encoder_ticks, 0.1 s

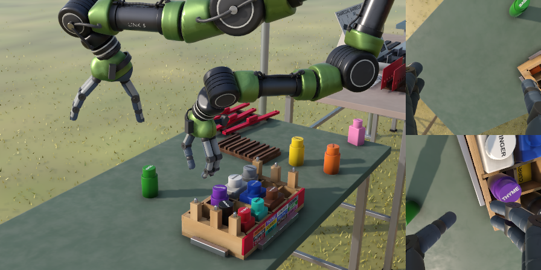R joints -29 12 82 -35 -77 -108, 546 -29 915, 2 6 -100, -78 63 3, 45, tips 0 -32 145, 12 30 146, -12 30 147. L joints -8 60 30 20 -115 32, 736 89 1092, 17 -3 -99, -92 -36 -15, 126, tips 0 75 145, 12 -74 147, -12 -74 147. Torso joints 769. Base. Camera 310 1200 1529, 17 -91 -39, -98 -18 -1
1720,2189,2981,1649,1167,815,45,0,-32,145,12,30,146,-12,30,147,1952,2735,2392,2279,735,2415,126,0,75,145,12,-74,147,-12,-74,147,769,0,0,2048

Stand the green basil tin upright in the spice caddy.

1808,2243,2909,1688,1285,743,45,0,-32,145,12,30,146,-12,31,147,1952,2734,2394,2279,734,2416,126,0,75,145,12,-74,147,-12,-74,147,769,0,0,2048
